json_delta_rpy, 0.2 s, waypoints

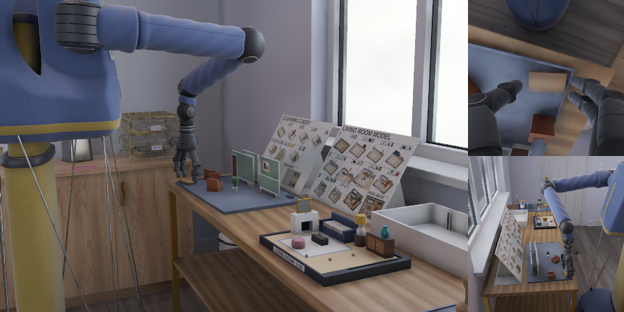R 432 287 47, -1 1 -100, -39 92 2, 83, tips 0 -53 177, 15 52 178, -15 52 178. Base. Camera 196 -1858 508, 19 96 -18, 98 -20 -2

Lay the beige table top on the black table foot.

{"arm": {"position": {"x": -0.2, "y": -0.9, "z": -14.9}, "rotation": {"roll": -0.3, "pitch": 0.0, "yaw": -0.3}, "thumb": {"thumb_x": 0.0, "thumb_y": 0.7, "thumb_z": 0.0}, "index": {"index_x": 0.0, "index_y": 0.3, "index_z": 0.0}, "middle": {"middle_x": 0.0, "middle_y": 0.3, "middle_z": 0.0}}, "base": {"forward": 0.1, "left": 0.0, "turn_left": 0.0}}
